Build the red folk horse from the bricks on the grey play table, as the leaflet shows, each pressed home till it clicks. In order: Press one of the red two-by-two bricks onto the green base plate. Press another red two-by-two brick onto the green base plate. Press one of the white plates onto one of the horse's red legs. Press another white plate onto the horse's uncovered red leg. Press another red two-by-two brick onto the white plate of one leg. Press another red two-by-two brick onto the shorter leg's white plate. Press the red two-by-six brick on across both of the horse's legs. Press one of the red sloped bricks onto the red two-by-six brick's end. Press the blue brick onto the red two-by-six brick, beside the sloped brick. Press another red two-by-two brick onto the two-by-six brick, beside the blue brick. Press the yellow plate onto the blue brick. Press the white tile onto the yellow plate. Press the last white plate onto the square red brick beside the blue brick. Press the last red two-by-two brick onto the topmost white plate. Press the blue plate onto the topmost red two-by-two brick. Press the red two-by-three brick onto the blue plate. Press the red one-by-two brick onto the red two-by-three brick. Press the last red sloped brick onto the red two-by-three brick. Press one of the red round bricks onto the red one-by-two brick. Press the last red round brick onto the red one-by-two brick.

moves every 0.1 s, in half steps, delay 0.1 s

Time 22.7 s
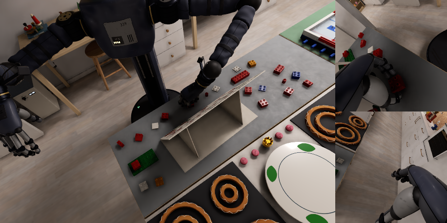C556 R371617317500600500530500404096t515488623i521606624m504606625r487607622l472604602e315611387 L491694389500600500597500523038t515481624i523428626m506428625r490459566l478461560e560614448

L500504500t500496500i500506500m500505500
Lt500495500i500506500m500505500
Lt500495500i500506500m500505500
Lt500500499i500501500m500502500
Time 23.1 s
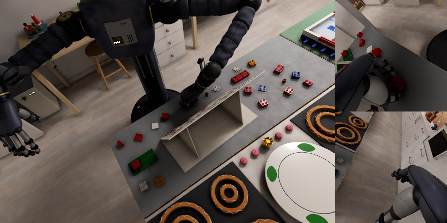C556 R371617317500600500530500404096t515488623i521606624m504606625r487607622l472604602e315611387 L491695389500600500597500523029t515477625i524433626m506433626r490459566l478461560e560614448

Lt501492499i500504499m500503499r500500499l500500499
Lt501484496i499507497m500506497r500500497l500500497
Lt502478494i499510497m500508496l501500497
Lr500500497
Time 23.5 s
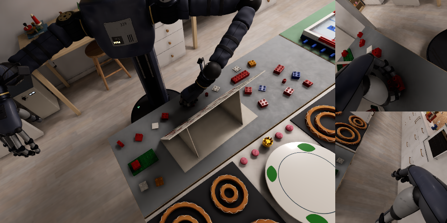C556 R371617317500600500530500404096t515488623i521606624m504606625r487607622l472604602e315611387 L491695389500600500597500523026t515475624i524434625m506434625r490459564l479461557e560614448

Li499511497m500510497r500500497l501499498
Ll501499498
Lr500500497l500500498
L500498500m499510496r500500497l500500498
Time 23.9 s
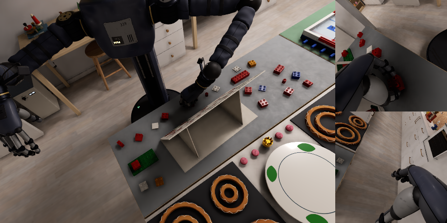C556 R371617317500600500530500404096t515488623i521606624m504606625r487607622l472604602e315611387 L491695389500600500597500523026t515475624i524434625m507434625r490459561l479460554e560614448

L500494500
L498476500500496500500i498511497r500499497l500499498
L495458495500490500500
L489444481500478500500
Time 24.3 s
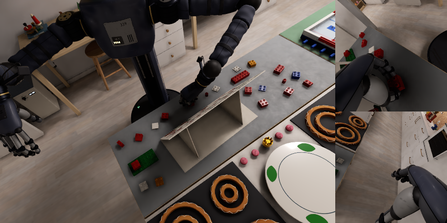C556 R371617317500600500530500404096t515488623i521606624m504606625r487607622l472604602e315611387 L491688388500600500596500528026t515475624i524434625m506434625r490459557l479459552e561613450

L483434464500468500500r499499498l500499499
L477432453500464500500e501488482
L474434447500462500500e498486468
L472434441500462500500
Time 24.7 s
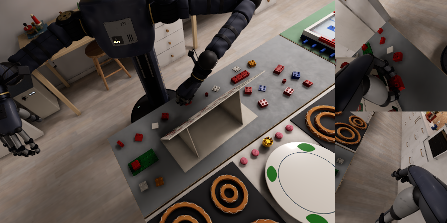C556 R371617317500600500530500404096t515488623i521606624m504606625r487607622l472604602e315611387 L487675379500600499587500550026t515475624i524434625m506434625r490458556l478458551e560610447

L465436436500462500500
L456436431500462500500
L450440428500464500500
L439452428500466500500
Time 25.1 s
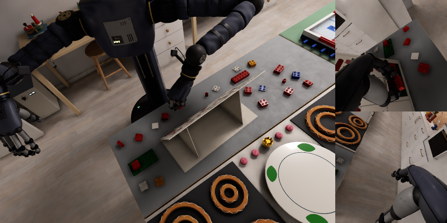C556 R371617317500600500530500404096t515488623i521606624m504606625r487607622l472604602e315611387 L478662364501600500569500572026t515475624i524434625m506434625r490458556l478458551e557608431

L429466427500466500500e453480391
L423478426500466500500e442478391
L421488426498466500500e431482395
L427494425498464500500
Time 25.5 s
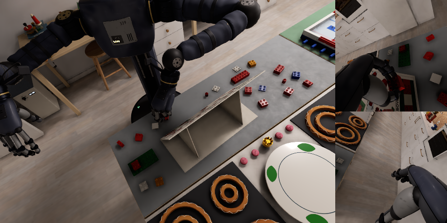C556 R371617317500600500530500404096t515488623i521606624m504606625r487607622l472604602e315611387 L461656348501600500549499587026t515475624i524434625m506434625r490458556l478458551e544604407

L433498425498462500500
L441504427500462500500
L450512432500462500500
L459526441498462500500
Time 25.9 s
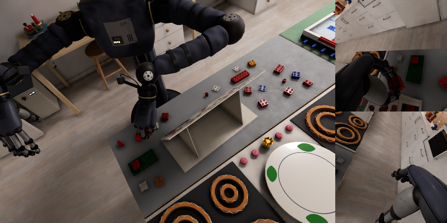C556 R371617317500600500530500404096t515488623i521606624m504606625r487607622l472604602e315611387 L447657330501600500519500598026t515475624i524434625m506434625r490458556l478458551e527603390

L467540452498464500500
L477552465500464500500e443518466
L485558476500462500500
L490558485498462500500
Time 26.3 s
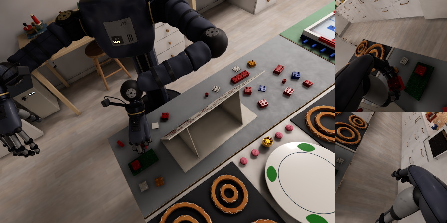C556 R371617317500600500530500404096t515488623i521606624m504606625r487607622l472604602e315611387 L442669323501600501491500600026t515475624i524434625m506434625r490458556l478458551e514608382

L493560493498462500500t503480495r500499500
L497558496500462500500
L500556498500462500500
L500556500500464498500e460532489
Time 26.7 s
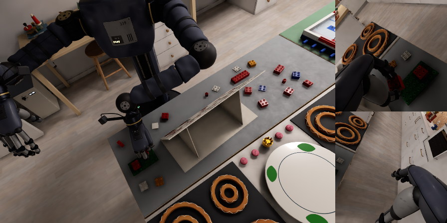C556 R371617317500600500530500404096t515488623i521606624m504606625r487607622l472604602e315611387 L441680322500600500466500594026t516476624i524434625m506434625r490457556l478458551e505616379

L500554500500466498500e458528490
L500542500500472500500
L500530502500480500500
L500516502
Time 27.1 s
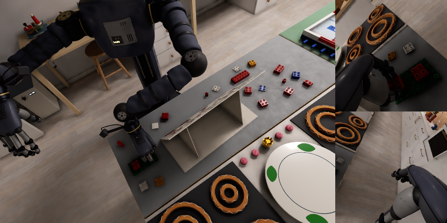C556 R371617317500600500530500404096t515488623i521606624m504606625r487607622l472604602e315611387 L441690322501600501446500584026t516476624i524434625m506434625r490457556l478458551e499622377

L502508500
L502504500500500500500
L500502500
L498502500
